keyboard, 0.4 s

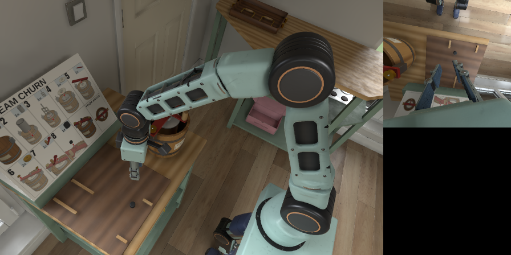R -56 734 391, 0 100 1, -7 1 -100, 36. Base. Camera 1749, 12 78 61, 99 -16 0

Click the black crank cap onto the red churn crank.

> a11 f83 s33 q8
